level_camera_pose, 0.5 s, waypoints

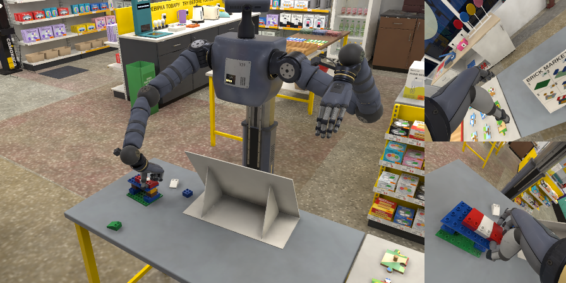R -268 838 1254, -1 100 -1, 61 2 79, 27, tips 16 19 106, 17 77 106, 6 45 63, -10 43 56, -22 42 51. L 339 463 1003, 0 100 0, 57 0 82, 96, tips 15 12 123, 21 -106 124, 4 -106 125, -13 -107 122, -28 -104 102. Base. Camera 907, -1 45 89, 100 2 0
R433709563499600499561502579027t500500500i500500500m500500500r500500500l500500500 L585616501500600500557500582096t500500500i500500500m500500500r500500500l500500500 B500500500

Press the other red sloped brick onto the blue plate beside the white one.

R433710564499600500561501579011t501506499i501493499l501499501 L584616500500600500557500582096
